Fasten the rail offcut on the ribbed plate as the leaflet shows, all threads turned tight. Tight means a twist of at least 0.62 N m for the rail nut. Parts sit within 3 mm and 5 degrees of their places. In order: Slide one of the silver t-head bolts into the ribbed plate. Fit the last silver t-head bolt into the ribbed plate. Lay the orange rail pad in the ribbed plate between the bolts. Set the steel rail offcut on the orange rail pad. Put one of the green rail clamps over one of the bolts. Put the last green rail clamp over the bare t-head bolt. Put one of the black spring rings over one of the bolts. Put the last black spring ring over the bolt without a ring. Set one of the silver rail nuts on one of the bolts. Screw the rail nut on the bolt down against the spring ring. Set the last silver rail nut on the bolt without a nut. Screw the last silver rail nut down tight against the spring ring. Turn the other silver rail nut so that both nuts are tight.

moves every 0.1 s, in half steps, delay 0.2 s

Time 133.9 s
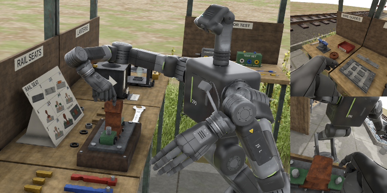C518 R465638652510597523590501457048t515504624i515590625m507543574r490540566l479539559e481600709 L523621488449577539560500580096t515512623i521394624m504394625r487393622l472396602e605651499

R464496600493526504500
R464514600493524504500e537506554
R463530599494524506500
R466542590494524506500
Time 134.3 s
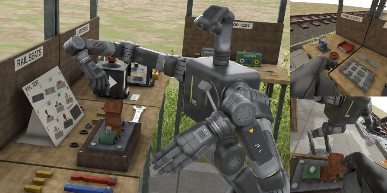C518 R458636670510598516582500442048t515504624i515590625m507543574r490540566l479539559e487601719 L523621488449577539560500580096t515512623i521394624m504394625r487393622l472396602e605651499

R467554586494526506500
R471564579496526507500
R473572572496524507500
R477582565494524508500
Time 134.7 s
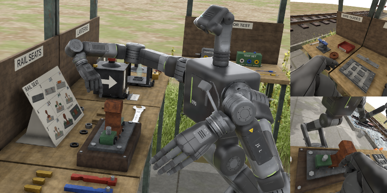C518 R449648691509599508567500426048t515504624i515590625m507543574r490540566l479539559e496606730 L523621489449577539560500580096t515512623i521394624m504394625r487393622l472396602e605651498

R480588557494526508500
R483594548496526507500
R487596538497524508500e513514510
R490588527497522508500e510510507
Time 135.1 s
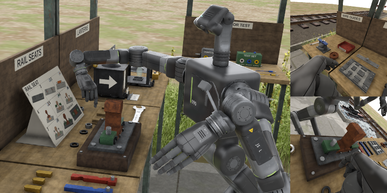C518 R445667703505600503552500415048t515504624i515590625m507543574r490540566l479539559e500611733 L523621489449577539560500580096t515512623i521394624m504394625r487393622l472396602e605651498

R493574521497518508500
R496554513497514506500
R497532506499508504500
R499514501500504503500
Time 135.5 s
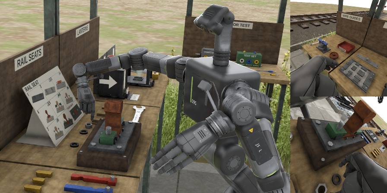C518 R443683708501600501541500409048t515504624i515590625m507543574r490540566l479539559e501613734 L523621489449577539560500580096t515512623i521394624m504394625r487393622l472396602e605651499

hold
R501498499
hold
hold
